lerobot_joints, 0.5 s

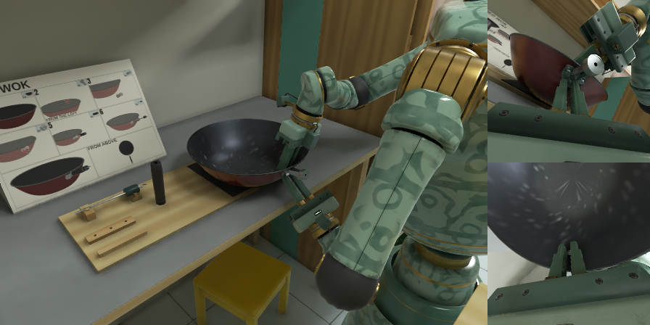R joints 63 -9 -76 99 86 -129 -35, 375 145 87, 25 18 -95, -10 -97 -21, 9. L joints 17 40 -80 98 30 102 -57, 356 149 60, 81 -21 55, -45 -83 34, 8. Torso joints 287. Base. Camera 24 830 537, 49 -71 -50, -82 -57 1
{"right_j1.pos": 63.3, "right_j2.pos": -8.7, "right_j3.pos": -75.5, "right_j4.pos": 99.2, "right_j5.pos": 85.7, "right_j6.pos": -128.8, "right_j7.pos": -35.4, "right_grip.pos": 8, "left_j1.pos": 16.7, "left_j2.pos": 39.7, "left_j3.pos": -80.0, "left_j4.pos": 98.5, "left_j5.pos": 30.3, "left_j6.pos": 102.1, "left_j7.pos": -57.2, "left_grip.pos": 7, "t1.pos": 286.5, "forward.pos": 0.0, "left.pos": 0.0, "turn_left.pos": 0.0}

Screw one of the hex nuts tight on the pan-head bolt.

{"right_j1.pos": 63.5, "right_j2.pos": -8.7, "right_j3.pos": -75.4, "right_j4.pos": 99.3, "right_j5.pos": 85.9, "right_j6.pos": -129.0, "right_j7.pos": -35.2, "right_grip.pos": 5, "left_j1.pos": 7.7, "left_j2.pos": 38.2, "left_j3.pos": -67.1, "left_j4.pos": 98.4, "left_j5.pos": 26.9, "left_j6.pos": 93.4, "left_j7.pos": -97.5, "left_grip.pos": 0, "t1.pos": 285.8, "forward.pos": -0.2, "left.pos": 0.0, "turn_left.pos": 0.0}
